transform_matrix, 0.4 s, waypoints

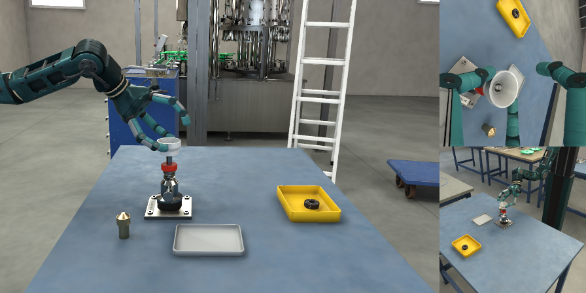R 661 -79 187, 75 -25 -61, 4 -91 42, 65, tips 0 -36 152, 41 23 153, -34 20 153. Base. Camera 646 -929 416, 14 95 -28, 99 -14 3
matrix: 0.659 0.038 0.751 0.661 0.340 -0.906 -0.253 -0.079 0.671 0.423 -0.610 0.187; gripper: 0.065; thumb: 0.000 -0.036 0.152; index: 0.041 0.023 0.153; middle: -0.034 0.020 0.153
base: 0.000 0.000 0.000

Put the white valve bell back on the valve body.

matrix: 0.660 0.038 0.751 0.661 0.341 -0.905 -0.254 -0.078 0.670 0.423 -0.610 0.162; gripper: 0.051; thumb: 0.000 -0.030 0.150; index: 0.041 0.024 0.153; middle: -0.027 0.015 0.151
